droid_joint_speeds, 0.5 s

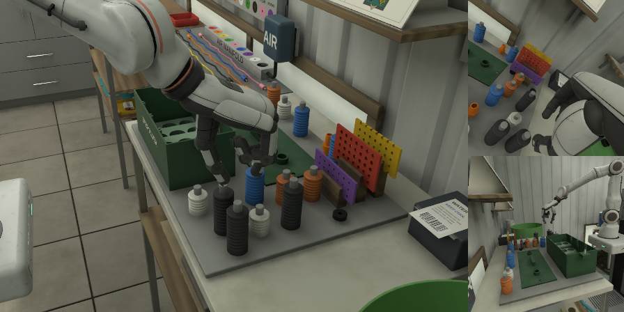R joints 28 -6 122 24 36 -59, 553 -168 192, 6 0 -100, 100 -4 6, 20, tips 21 37 176, 22 95 178, 9 62 105, -14 57 93, -30 56 84. Torso joints 458. Base. Camera 321 -763 612, 30 80 -52, 94 -35 0

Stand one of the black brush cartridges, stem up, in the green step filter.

[0.00, 0.03, 0.05, 0.10, -0.08, -0.07, 0.82, 0.000, 0.000, 0.000, 0.000, 0.000, 0.000, 0.000, 0.000, 0.000, 0.000, 0.000, 0.000, 0.000, 0.000, 0.000, 0.000, 0.000, 0.000, 0.000]
